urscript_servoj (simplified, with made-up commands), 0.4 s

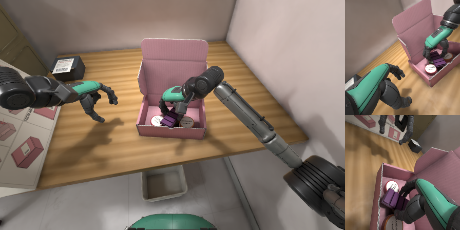R joints 41 22 -42 104 46 -76 -7, 486 1 60, 0 0 -100, 56 83 0, 42, tips 15 16 124, 23 73 125, 7 73 125, -10 43 56, -23 42 51. L joints 19 77 -19 132 63 -51 36, 442 206 137, 3 -23 -97, -96 28 -9, 56, tips 15 -11 125, 24 -83 125, 7 -83 125, -10 -40 66, -21 -39 59. Torso joints 249. Base. Head 0 44. Camera 132 0 496, 63 0 -78, 0 -100 0
right: servoj([0.7115, 0.3903, -0.7313, 1.8148, 0.7947, -1.3226, -0.1200])
right: rq_move(144)
right: set_thumb([0.015, 0.016, 0.124])
right: set_index([0.023, 0.073, 0.125])
right: set_middle([0.007, 0.073, 0.125])
right: set_ring([-0.010, 0.043, 0.056])
right: set_little([-0.023, 0.042, 0.051])
left: servoj([0.3367, 1.3457, -0.3386, 2.2986, 1.1048, -0.8971, 0.6359])
left: rq_move(106)
left: set_thumb([0.015, -0.011, 0.125])
left: set_index([0.024, -0.083, 0.125])
left: set_middle([0.007, -0.083, 0.125])
left: set_ring([-0.010, -0.040, 0.066])
left: set_little([-0.021, -0.039, 0.059])
set_torso([0.249])
set_base([0.000, 0.000, 0.0000])
set_head([-0.0017, 0.7757])

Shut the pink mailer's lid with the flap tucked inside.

right: servoj([0.7673, 0.3955, -0.6989, 1.9586, 0.8297, -1.4747, -0.0166])
right: rq_move(118)
right: set_thumb([0.015, 0.013, 0.124])
right: set_index([0.024, 0.080, 0.125])
right: set_middle([0.007, 0.080, 0.125])
right: set_ring([-0.010, 0.043, 0.060])
right: set_little([-0.022, 0.041, 0.055])
left: servoj([0.3362, 1.3467, -0.3382, 2.3004, 1.1037, -0.8973, 0.6377])
left: rq_move(127)
left: set_thumb([0.015, -0.016, 0.125])
left: set_index([0.024, -0.078, 0.125])
left: set_middle([0.006, -0.078, 0.125])
left: set_little([-0.021, -0.039, 0.060])
set_base([0.000, 0.000, -0.0001])
